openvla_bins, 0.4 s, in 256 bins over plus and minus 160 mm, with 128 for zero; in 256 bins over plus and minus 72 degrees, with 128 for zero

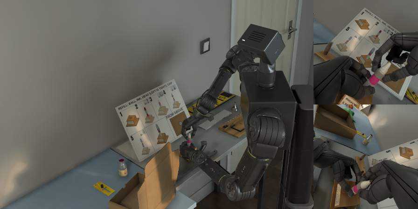R 163 162 2028, 4 88 48, -98 13 -15, 10, tips 13 29 104, 20 53 105, 6 49 105, -8 35 48, -18 35 43. L 158 199 2042, 20 -28 94, 98 5 -20, 11, tips 13 -25 105, 21 -48 105, 6 -49 105, -8 -36 47, -19 -36 42. Base. Camera 1245, -6 -87 -49

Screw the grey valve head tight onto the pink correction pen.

127 128 128 127 84 105 0 128 129 127 128 127 128 128 128 128 128 128 128 128 128 128 128 128 128 128 128 128 0 128 128 128 128 128 128 128 129 128 128 128 128 128 128 128 128 128 128
